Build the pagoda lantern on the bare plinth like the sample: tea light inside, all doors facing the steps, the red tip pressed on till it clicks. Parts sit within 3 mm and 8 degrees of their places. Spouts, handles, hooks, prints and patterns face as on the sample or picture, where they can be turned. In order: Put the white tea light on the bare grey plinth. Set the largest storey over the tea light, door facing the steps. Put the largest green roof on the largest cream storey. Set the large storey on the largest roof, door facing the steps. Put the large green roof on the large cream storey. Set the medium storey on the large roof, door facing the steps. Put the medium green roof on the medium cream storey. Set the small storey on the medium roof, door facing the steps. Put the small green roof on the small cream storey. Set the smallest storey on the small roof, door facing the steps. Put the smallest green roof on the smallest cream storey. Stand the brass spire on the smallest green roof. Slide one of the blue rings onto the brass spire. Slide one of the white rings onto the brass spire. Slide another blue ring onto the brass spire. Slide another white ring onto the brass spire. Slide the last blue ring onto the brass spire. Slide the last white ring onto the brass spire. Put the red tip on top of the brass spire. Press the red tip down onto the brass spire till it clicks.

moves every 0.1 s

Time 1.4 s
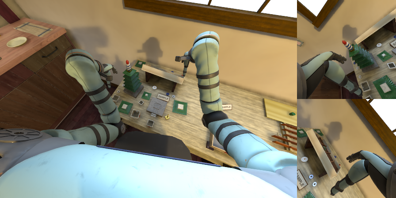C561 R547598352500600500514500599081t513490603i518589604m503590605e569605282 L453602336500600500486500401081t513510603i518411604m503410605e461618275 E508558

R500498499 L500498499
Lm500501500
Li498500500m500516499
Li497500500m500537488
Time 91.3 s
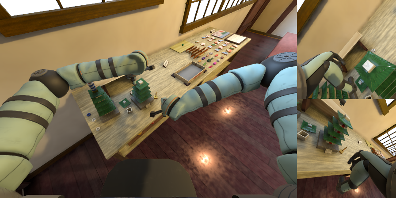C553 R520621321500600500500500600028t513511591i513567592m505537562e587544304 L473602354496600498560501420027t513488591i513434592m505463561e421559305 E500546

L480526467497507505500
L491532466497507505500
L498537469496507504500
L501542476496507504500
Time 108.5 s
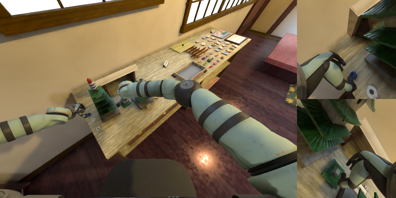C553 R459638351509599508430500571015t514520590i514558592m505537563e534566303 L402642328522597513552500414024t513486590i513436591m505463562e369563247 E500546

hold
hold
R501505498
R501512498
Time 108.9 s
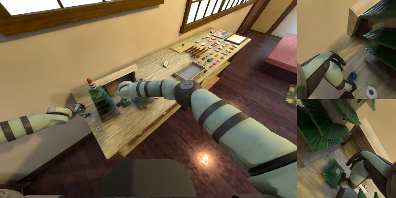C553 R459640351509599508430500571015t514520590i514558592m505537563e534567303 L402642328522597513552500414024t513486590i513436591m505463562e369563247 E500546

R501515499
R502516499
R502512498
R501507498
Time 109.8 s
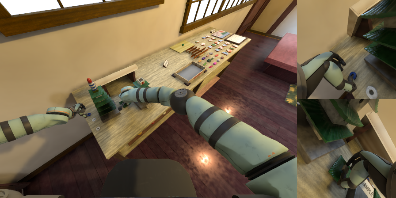C553 R459648351509599508430500571015t514520590i514558592m505537563e531573300 L402642328522597513552500414024t513486590i513436591m505463562e369563247 E500546

R501499498e500506498
Rt501504500i501495500e500508497
R502500499t501502500i501495500
Rt500498500i500499500m500500499
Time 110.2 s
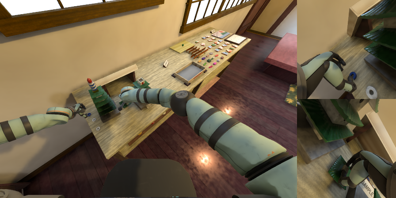C553 R459648352509599508430500571008t515524590i515552591m505537563e532575300 L402642328522597514552500414024t513486590i513436591m505463562e369563247 E500546

Rt500500499i500498499m500500498
Rt500503498i500497498m500500497
hold
Rt501505499i501495499m500500497
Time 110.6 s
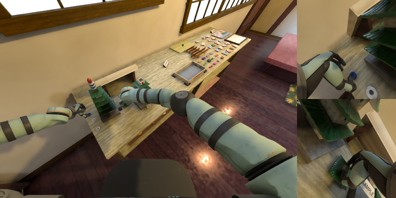C553 R459648352509599508430500571006t515525589i515551590m505537560e532575299 L402642328522597513552500414024t513486590i513436591m505463562e369563247 E500546

hold
Rt501505499m500500497
Rt500506498i501495498
Rm500500497
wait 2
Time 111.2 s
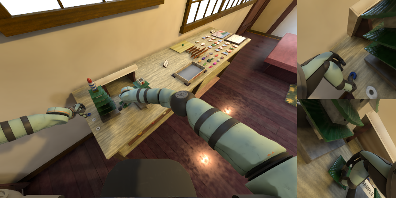C553 R459648352509599508430500571006t515525590i516551591m505537556e532575300 L402642328522597513552500414024t513486590i513436591m505463562e369563247 E500546

R501491498i500494498m500500498
R501481498
R501468499
R502457499500501500500i501494497m500501498
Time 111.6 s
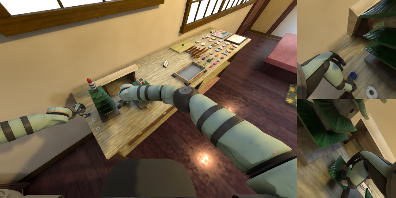C553 R459641351509599509430500571006t515525590i515551591m505537554e535570302 L402642328522597513552500414024t513486590i513436591m505463562e369563247 E500546

R504450499
R505448499500501500500
R507447500
R510447501500501500500
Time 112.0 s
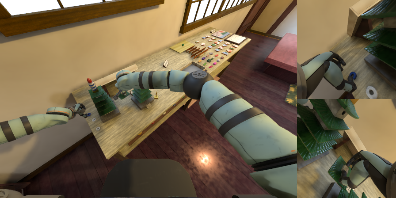C553 R460620352509599509431500572006t515525590i515551591m505538552e541558307 L402642328522597513552500414024t513486590i513436591m505463562e369563247 E500546

R514448502500502500500e514468506
R519450503e518467504
R524452504
R529455505499501500500
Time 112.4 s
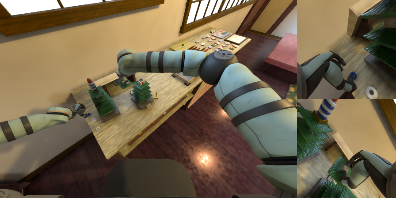C553 R468599353509599509432499574006t515525590i515551591m505538552e550544309 L402642328522597514552500414024t513486590i513436591m505463562e369563247 E500546

R536465507 L501498499
R542475509
R541491509500501500500
R535505507
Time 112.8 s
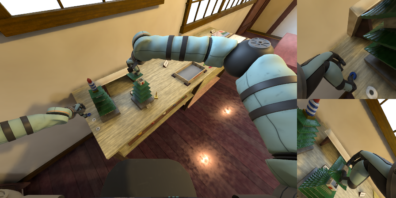C553 R484589357509599509433499575006t515525590i515551591m505538552e565539309 L402642328522597514551500414024t513486590i513436591m505463562e368563247 E500546

R522510504499501499500
R509509501
R502505499
hold
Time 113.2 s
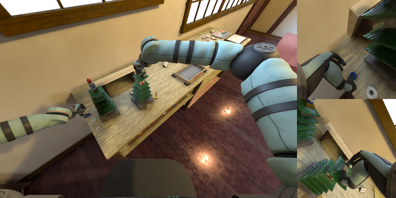C553 R489593359510599508434501575006t515525590i515551591m505538552e569541309 L401642328522597513552500414024t513486590i513436591m505463562e368563247 E500546

hold
R502498499
hold
hold
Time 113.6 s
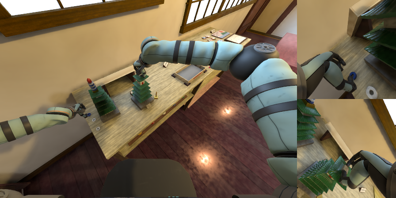C553 R489593359510599508434501575006t515525590i515551591m505538552e569541309 L401642328522597513552500414024t513486590i513436591m505463562e368563247 E500546

R501499499
R501500499
R501500498
hold
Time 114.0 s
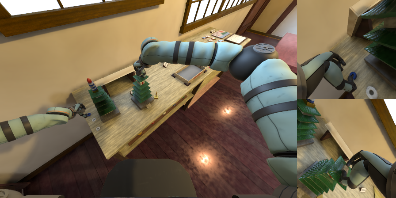C553 R489594359510599507434501575006t515525590i515551591m505538552e569541309 L401642328522597513552500414024t513486590i513436591m505463562e368563247 E500546

hold
R501498499
R501499499501500501500
R501500499501500503500
R501502498501500504500
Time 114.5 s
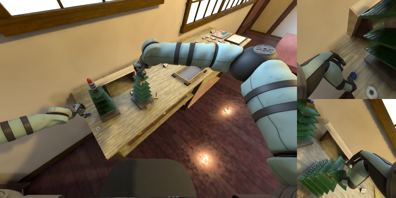C553 R489594359507599508434498575006t515525590i515551591m505538552e570542309 L401642328522597513552500414024t513486590i513436591m505463562e369563247 E500546

R501503498501500503500
R501504499
R501505499
R501505499
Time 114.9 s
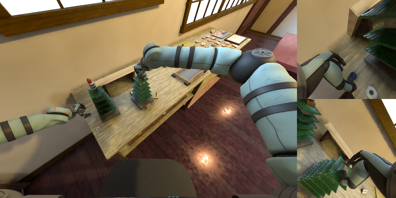C553 R489597359505599509434497575006t515525590i515551591m505538552e571544309 L401642328522597513552500414024t513486590i513436591m505463562e368563247 E500546

R501504499
R501503499
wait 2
R501499498t500504499i501495498
R501500499t500501499i500498499
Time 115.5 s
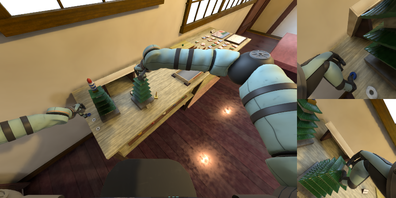C553 R489599359505599509434497575007t514525590i515551591m505538552e571546309 L401642328522597513552500414024t513486590i513436591m505463562e368563247 E500546

R501499499t500499500i500501500
Rt500498500
R501497499t500497500i500502500
R501495499t500497500i500503500
R501489499t499494501i499507500m500500502
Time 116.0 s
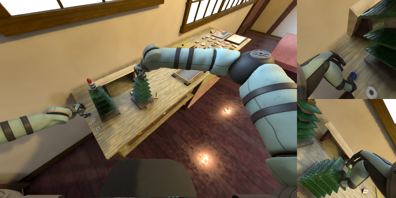C553 R489598359505599509434497575010t514522590i515553591m505538552e571545309 L401642328522597513552500414024t513486590i513436591m505463562e368563247 E500546

R504484499t499493500i499510500m500499505
R515480502498504502500t499495500i499508500m500500506
R527479506496508505500m500500505
R536486508495512507500m500500505
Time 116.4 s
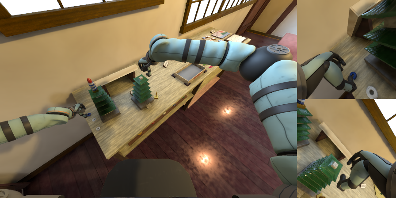C553 R497590361501600505441497581021t513516590i514563591m505537558e576541308 L402642328522597514552500414024t513486590i513436591m505463562e369563247 E500546

R540497509494514508500m500499504e528499492
R536510508494514509500m500499503
R530521507494515509500
R522530505495515509500m500500501
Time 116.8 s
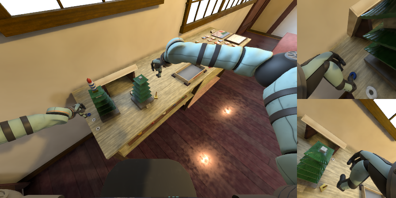C553 R511596365488599497461498592021t513516590i514563591m505536562e587544304 L401642328522597513552500414024t513486590i513436591m505463562e368563247 E500546

R515535502496515509500
R509538500496515510500
R506539499497514510500
R504539499498515510500
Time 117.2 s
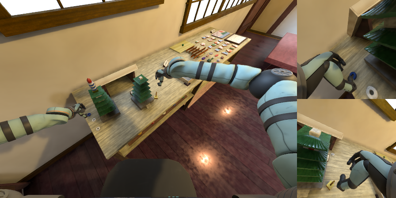C553 R514614365472596496482499598021t513516590i514563591m505537562e591555303 L401642328522597513552500414024t513486590i513436591m505463562e368563247 E500546

R502538499498515510500
R502537498499513509500
R502534498500510508500
R501524499500506505500
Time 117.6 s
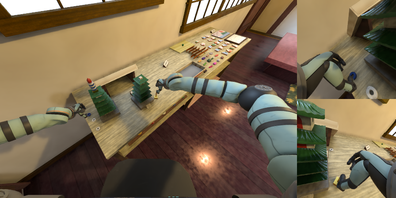C553 R513628365461592499499500600021t513516590i514563591m505537562e591569300 L401642328522597513552500414024t513486590i513436591m505463562e368563247 E500546

R501514499
R500506498e497502501
R501501499501500500500
hold
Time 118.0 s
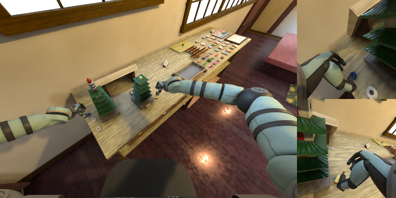C553 R514632365459591501501500600021t513516590i514563591m505537562e590571300 L401642328522597513552500414024t513486590i513436591m505463562e368563247 E500546

hold
R501505499
R501514499
R501523499
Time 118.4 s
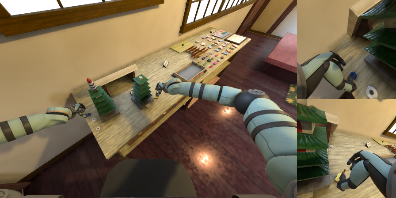C553 R514637365459591501501500600021t513516590i514563591m505537562e590574299 L401642328522597513552500414024t513486590i513436591m505463562e368563247 E500546

R500529499
R501527499
R501522498
R500515499
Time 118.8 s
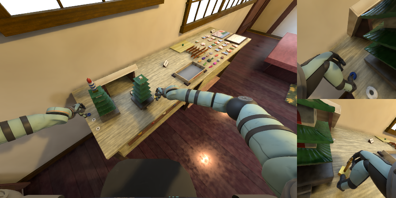C553 R514648365459591500501500600021t513516590i514563591m505537562e586581298 L401642328522597513552500414024t513486590i513436591m505463562e368563247 E500546

R501509499
R501503499
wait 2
Rt500503500i500497500
R501499499t501505500i500495500
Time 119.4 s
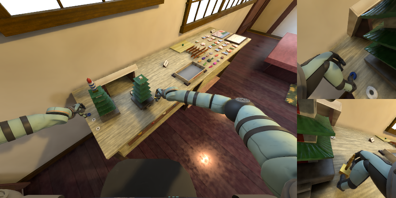C553 R514650365459591501501500600020t513516590i514562591m505537562e585583297 L401642328522597513552500414024t513486590i513436591m505463562e368563247 E500546

R501500499
Ri501495500
Rt500502500i500496500
Ri500499500
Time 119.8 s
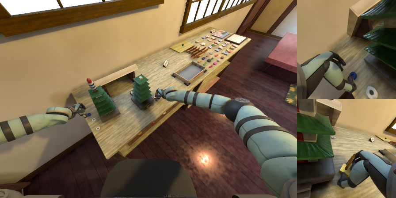C553 R514651365459591501501500600013t514521591i514557592m505537562e585583297 L401642328522597513552500414024t513486590i513436591m505463562e368563247 E500546

Rt500500499i501498499
Rt500504498i501494497m500500497
R501498499t501507497i502491496
R501491499
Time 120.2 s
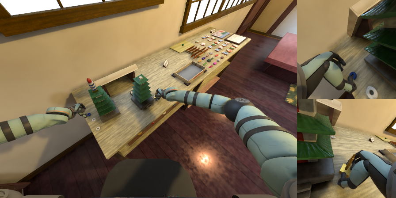C553 R514651365459591501501500600012t514521590i515556591m505537560e585583297 L401642328522597513552500414024t513486590i513436591m505463562e368563247 E500546

R501481499t501509498i501491497m500500497e504487504
R500469499500497500500
R500458499500493500500m500500497
R500452499500488500500m500500497
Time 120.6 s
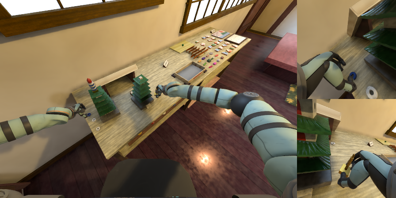C553 R513641365459591500498499600012t514521591i514555592m505537558e589575299 L401642328522597513552500414024t513486590i513436591m505463562e368563247 E500546

R499449499500485500500
R497447499500484500500t500507497i501492497m500500498
R494447498499484500500m500500498
R491447497499484501500t500506497i501493497
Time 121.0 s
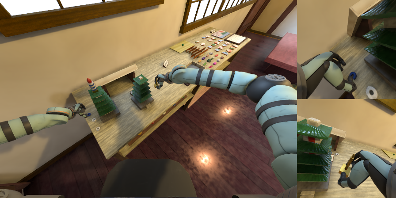C553 R512617365461592490474500596012t514522591i514556592m505537555e592558302 L401642328522597513552500414024t513486590i513436591m505463562e368563247 E500546

R488448496500483501500m500501498
R484450495500483500500t500505498
R479452494500484500500i501493497
R473457492500484501500
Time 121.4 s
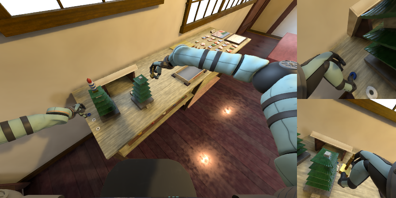C553 R505596363465592480451500587012t514522591i514556592m505538553e589549304 L401642328522597513552500414024t513486590i513436591m505463562e368563247 E500546

R468466490500484501500e475490509
R466484489500488500500e473496509
R469500490500492500500e475505508
R481508493500496500500
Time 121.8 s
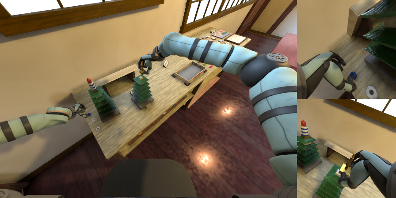C553 R491588358469591474435500576012t514522591i514556592m505538553e578547307 L401642328522597513552500414024t513486590i513436591m505463562e368563247 E500546

R494509497
R500505498
R501500498500500501500
hold
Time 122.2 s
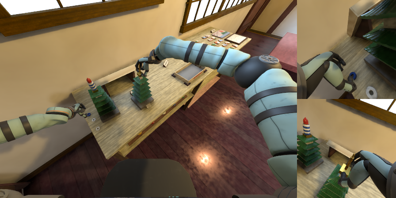C553 R488591358469591473434500575012t514522591i514556592m505538553e577548308 L401642328522597513552500414024t513486590i513436591m505463562e368563247 E500546

R501499499
hold
R501500499
hold
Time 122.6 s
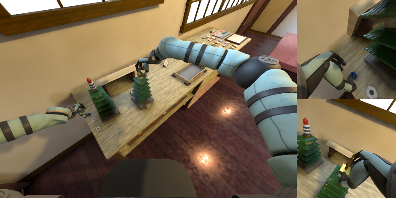C553 R488591358469591473434500575012t514522591i514556592m505538553e577549308 L401642328522597513552500414024t513486590i513436591m505463562e368563247 E500546

hold
R501499498
Ri501494497
hold
L501499499t500498500i500501500
R502500499501499500500 L501505499i500503500
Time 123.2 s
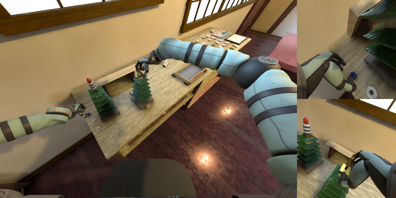C553 R488592358469591473434500575012t514522591i514556592m505538553e577549308 L401642328522597513552500414023t513485590i513436591m505463562e368563247 E500546

R502503499501499501500i501493497 L501512499i500501500e503509505
R501505499 L500515499t500498500i500503500
R501505499 L501515499t501500500i500499500
R501505499 L500513499t500501500
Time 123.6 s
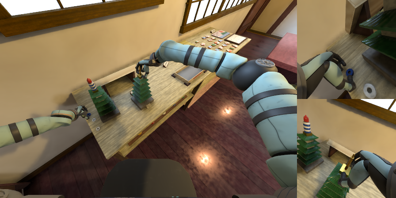C553 R489594358468591474434498575012t514522591i514556592m505538553e577551308 L401649328522597513551500414020t513483590i514438591m505463562e369568248 E500546

R501505498 L501508499t500501500i500499500
R501504498
R501502499
R501500499 L501498499
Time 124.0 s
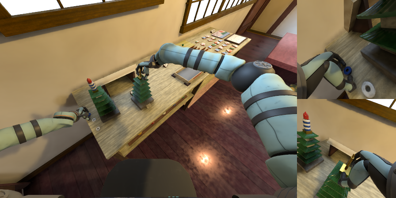C553 R489597358468591474434499575012t514522591i514556592m505538553e577552307 L401652328522597513552500414021t514484590i514437591m505463562e370570248 E500546

hold
hold
Rt500503499i501496499 Lt501495500i501505500
Rt501500500i500499500 L501499499
Rt500499500i500501500 L501500499i500505500
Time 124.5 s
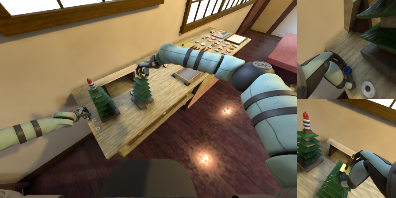C553 R488597358468591474434499575013t515521591i514556592m505538553e577552308 L401652328522597513552500414016t514481590i514441591m505463562e370570248 E500546

Rt500498500i500502500 Li500505500
Rt499497500i500502500 Lt500498500i500504500
Rt499497500i499503500
Rt499496500i499503500 Lt500497500
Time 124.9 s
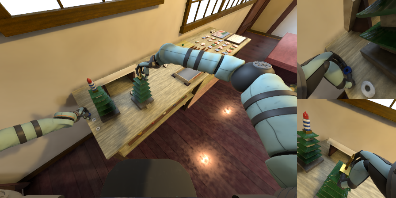C553 R488597358468591474434499575018t514518591i514559592m505538553e577552308 L401652328522597513552500414012t514479591i514445592m505463562e370570248 E500546

Rt500498499i500503499m500499504 Lt500500499
R501497499i500502499m500500505 L501497499t500498499i501504498m500500498
R501490499t500499500i500502500m500500506 L501490499t500496498i501507497m500500497
R501481499i500502500m500500505 L501480501
